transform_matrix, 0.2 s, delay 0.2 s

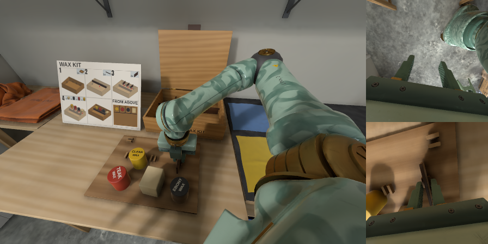R 390 -246 41, 6 -9 -99, -81 -59 0, 19. L 378 240 238, -1 0 -100, -94 -34 1, 54. Base. Head -46 40. Camera 191 -61 437, 53 -55 -64, -72 -70 0
right matrix: 0.589 -0.805 0.063 0.390 -0.800 -0.593 -0.092 -0.246 0.111 0.004 -0.994 0.041; gripper: 0.019
left matrix: 0.345 -0.939 -0.007 0.378 -0.939 -0.345 0.004 0.240 -0.006 0.005 -1.000 0.238; gripper: 0.054
base: 0.000 0.000 0.000
head: -0.802 0.699

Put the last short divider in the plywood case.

right matrix: 0.584 -0.810 0.061 0.390 -0.804 -0.587 -0.093 -0.245 0.111 0.005 -0.994 0.041; gripper: 0.000
head: -0.803 0.702
